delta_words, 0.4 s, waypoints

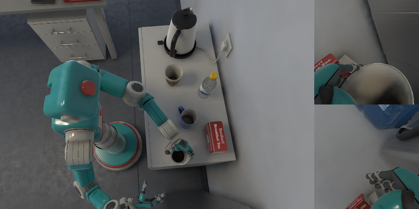R -9 781 -50, 52 -11 85, 86 10 -51, 63, tips 10 -8 81, 14 69 82, 3 70 83, -8 70 80, -19 69 68. L 101 914 73, -13 88 -45, -98 -5 18, 63, tips 12 19 75, 15 -78 78, 3 -78 77, -8 -71 80, -19 -69 67. Camera 1018, 0 95 31, 100 0 0

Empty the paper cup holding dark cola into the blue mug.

R right 0 tipaway 0 L up 1 tipaway 0t497498501i499509504m500500500r500501500l500499499
